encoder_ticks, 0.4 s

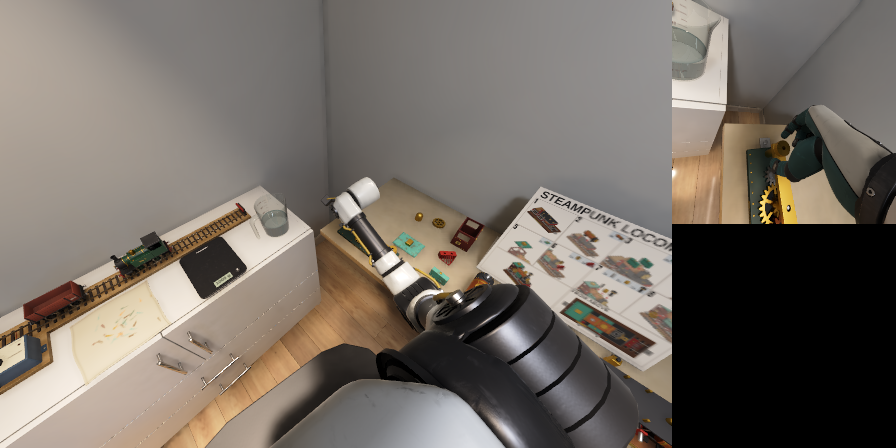R joints 15 24 94 9 -74 25, 513 -409 71, 1 1 -100, 92 -40 0, 23, tips 15 21 124, 15 73 126, 6 44 74, -10 40 66, -21 39 60. Torso joints 435. Base. Head -34 48. Camera 57 -49 677, 55 -38 -75, -57 -82 0
2217,2321,3116,2156,1204,2333,23,15,21,124,15,73,126,6,44,74,-10,40,66,-21,39,60,435,0,0,2048,1656,2594

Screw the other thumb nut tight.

2207,2350,3122,2227,1229,2254,23,16,21,124,15,73,126,6,44,74,-10,41,65,-21,39,60,435,0,0,2048,1656,2594
